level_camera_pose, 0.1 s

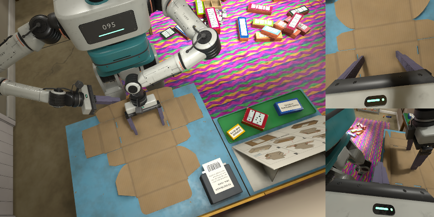R -295 856 480, 74 62 26, 33 1 -94, 0. L -143 899 357, 11 95 -31, -95 0 -33, 120. Base. Camera 917, -8 89 45, 100 9 0
R426714370574562526533501406000 L464725339511595469405500467120 B500500500

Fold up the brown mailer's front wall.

R429712359577558526532500405000 L464728340510595470405500468120
